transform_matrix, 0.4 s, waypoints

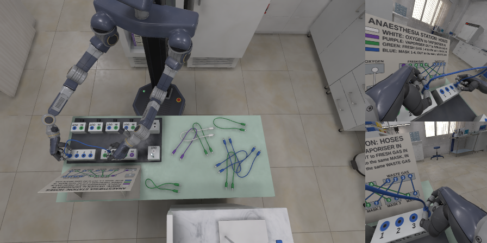R 743 -278 815, 18 66 -73, 97 -24 1, 3, tips 18 33 107, 19 58 108, 6 45 63, -10 43 56, -22 42 51. L 669 -41 893, 9 -83 -54, -99 -10 -1, 3, tips 16 -34 106, 18 -58 109, 6 -45 62, -11 -43 56, -22 -42 51. Base. Camera 790 376 1963, -36 -5 -93, -25 97 4
right matrix: 0.167 0.970 0.177 0.743 0.708 -0.242 0.663 -0.278 0.686 0.014 -0.727 0.815; gripper: 0.003; thumb: 0.018 0.033 0.107; index: 0.019 0.058 0.108; middle: 0.006 0.045 0.063; ring: -0.010 0.043 0.056; little: -0.022 0.042 0.051
left matrix: 0.050 -0.995 0.089 0.669 -0.542 -0.102 -0.834 -0.041 0.839 -0.006 -0.544 0.893; gripper: 0.003; thumb: 0.016 -0.034 0.106; index: 0.018 -0.058 0.109; middle: 0.006 -0.045 0.062; ring: -0.011 -0.043 0.056; little: -0.022 -0.042 0.051
base: 0.000 0.000 0.000

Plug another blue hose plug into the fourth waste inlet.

right matrix: 0.175 0.970 0.167 0.741 0.710 -0.242 0.661 -0.277 0.682 0.003 -0.731 0.806; gripper: 0.000; thumb: 0.019 0.051 0.097; index: 0.022 0.040 0.097; middle: 0.006 0.045 0.062; ring: -0.011 0.043 0.056; little: -0.021 0.042 0.051
left matrix: 0.051 -0.995 0.088 0.670 -0.542 -0.101 -0.834 -0.041 0.839 -0.005 -0.544 0.892; gripper: 0.000; thumb: 0.019 -0.052 0.096; index: 0.023 -0.039 0.096; middle: 0.006 -0.045 0.063; ring: -0.010 -0.043 0.056
